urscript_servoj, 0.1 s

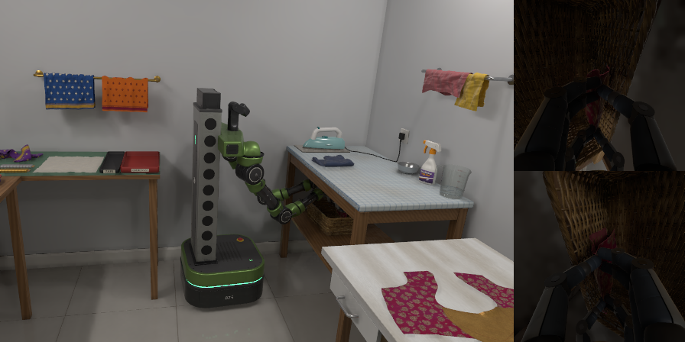R joints -17 34 80 -19 -45 -157, 800 -38 510, 51 7 -85, -86 2 -51, 0, tips 0 -6 143, 12 6 145, -12 7 146. L joints -14 33 82 -14 -45 -163, 801 70 508, 51 -7 -86, 86 0 51, 0, tips 0 6 143, 12 -7 145, -12 -7 145. Torso joints 107. Base. Camera -488 -2148 1478, 29 91 -30, 96 -28 6
servoj([-0.2999, 0.5926, 1.4050, -0.3391, -0.7928, -2.7424]) # right
rq_move(255) # right
set_thumb([0.000, -0.006, 0.143]) # right
set_index([0.012, 0.006, 0.145]) # right
set_middle([-0.012, 0.007, 0.146]) # right
servoj([-0.2438, 0.5721, 1.4367, -0.2521, -0.7893, -2.8387]) # left
rq_move(255) # left
set_thumb([0.000, 0.006, 0.143]) # left
set_index([0.012, -0.007, 0.145]) # left
set_middle([-0.012, -0.007, 0.145]) # left
set_torso([0.107])
set_base([0.000, 0.000, 0.0000])

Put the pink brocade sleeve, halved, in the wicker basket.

servoj([-0.3003, 0.5863, 1.4094, -0.3112, -0.8495, -2.7564]) # right
set_thumb([0.000, -0.001, 0.141]) # right
set_index([0.012, 0.002, 0.143]) # right
set_middle([-0.012, 0.001, 0.143]) # right
servoj([-0.2445, 0.5643, 1.4422, -0.2327, -0.8464, -2.8491]) # left
set_thumb([0.000, 0.001, 0.141]) # left
set_index([0.012, -0.003, 0.143]) # left
set_middle([-0.012, -0.002, 0.143]) # left
set_base([0.000, 0.000, -0.0001])
